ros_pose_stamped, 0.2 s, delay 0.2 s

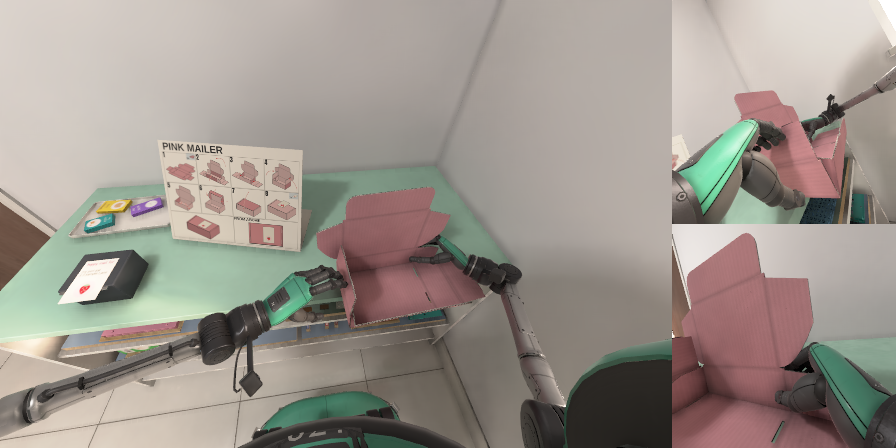R 462 -290 45, 20 86 -48, 88 6 47, 12, tips 11 35 126, 22 59 126, 4 64 125, -12 65 121, -28 67 109. L 333 -33 101, 19 -71 -68, -40 57 -71, 81, tips 15 1 125, 22 -96 125, 4 -94 126, -12 -95 122, -27 -92 108. Base. Head -8 42. Camera 121 -12 574, 67 -10 -73, -14 -99 1
right_pose: {position: {x: 0.4623, y: -0.2900, z: 0.0449}, orientation: {x: -0.496, y: -0.702, z: -0.473, w: 0.195}}
right_gripper: {position: 0.0118}
right_thumb: {thumb_x: 0.0106, thumb_y: 0.0348, thumb_z: 0.1256}
right_index: {index_x: 0.0215, index_y: 0.0592, index_z: 0.1259}
right_middle: {middle_x: 0.0040, middle_y: 0.0641, middle_z: 0.1253}
right_ring: {ring_x: -0.0124, ring_y: 0.0648, ring_z: 0.1212}
right_little: {little_x: -0.0275, little_y: 0.0669, little_z: 0.1092}
left_pose: {position: {x: 0.3334, y: -0.0335, z: 0.1009}, orientation: {x: -0.229, y: 0.886, z: -0.403, w: 0.002}}
left_gripper: {position: 0.0811}
left_thumb: {thumb_x: 0.0147, thumb_y: 0.0011, thumb_z: 0.1245}
left_index: {index_x: 0.0216, index_y: -0.0956, index_z: 0.1249}
left_middle: {middle_x: 0.0042, middle_y: -0.0944, middle_z: 0.1256}
left_ring: {ring_x: -0.0124, ring_y: -0.0945, ring_z: 0.1218}
left_little: {little_x: -0.0267, little_y: -0.0920, little_z: 0.1081}
base: {forward: 0.0000, left: 0.0000, turn_left: 0.000}
head: {pan: -0.140, tilt: 0.732}

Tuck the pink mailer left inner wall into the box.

right_pose: {position: {x: 0.4620, y: -0.2897, z: 0.0448}, orientation: {x: -0.496, y: -0.702, z: -0.473, w: 0.195}}
right_gripper: {position: 0.0002}
right_thumb: {thumb_x: 0.0122, thumb_y: 0.0459, thumb_z: 0.1217}
right_index: {index_x: 0.0214, index_y: 0.0571, index_z: 0.1253}
right_middle: {middle_x: 0.0040, middle_y: 0.0648, middle_z: 0.1251}
right_ring: {ring_x: -0.0124, ring_y: 0.0644, ring_z: 0.1221}
right_little: {little_x: -0.0275, little_y: 0.0668, little_z: 0.1092}
left_pose: {position: {x: 0.3259, y: -0.0619, z: 0.0970}, orientation: {x: -0.268, y: 0.886, z: -0.378, w: 0.008}}
left_gripper: {position: 0.0805}
left_thumb: {thumb_x: 0.0148, thumb_y: 0.0010, thumb_z: 0.1246}
left_index: {index_x: 0.0205, index_y: -0.0944, index_z: 0.1259}
left_middle: {middle_x: 0.0043, middle_y: -0.0946, middle_z: 0.1256}
left_ring: {ring_x: -0.0124, ring_y: -0.0942, ring_z: 0.1218}
left_little: {little_x: -0.0275, little_y: -0.0950, little_z: 0.1069}
base: {forward: -0.0001, left: 0.0000, turn_left: 0.000}
